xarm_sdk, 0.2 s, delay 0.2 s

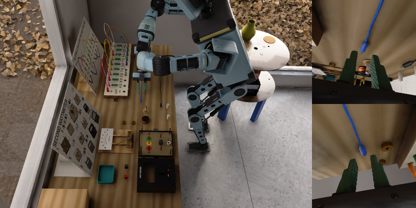R 496 -121 50, 0 -62 -78, 100 -1 1, 24. L 493 252 47, 0 63 -78, -100 -1 0, 24. Base. Camera 458 1596 1420, -3 -67 -74, -100 0 4
right.set_servo_cartesian([495.9, -120.5, 49.9, 179.4, 38.3, 89.2])
right.set_gripper_position(187)
left.set_servo_cartesian([492.5, 251.5, 47.3, -179.8, 38.9, -89.5])
left.set_gripper_position(187)
base.move(0.0, 0.0, 0.0)

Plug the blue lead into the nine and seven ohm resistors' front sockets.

right.set_servo_cartesian([495.6, -124.7, 39.7, 179.4, 38.2, 89.2])
left.set_servo_cartesian([492.9, 257.8, 38.4, -180.3, 39.1, -89.8])
base.move(-0.1, 0.0, 0.0)
